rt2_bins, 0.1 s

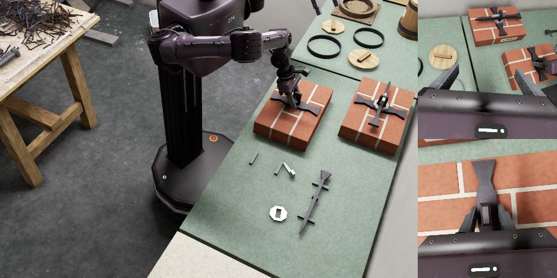R 396 150 82, 41 11 -91, 26 -96 0, 40. L 278 467 307, 66 -11 -74, -6 -99 10, 110. Base. Camera 973 -944 1252, -45 47 -76, 72 69 0

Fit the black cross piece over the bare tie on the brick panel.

0 128 128 128 128 128 128 98 128 128 128 128 128 128 0 128 128 128
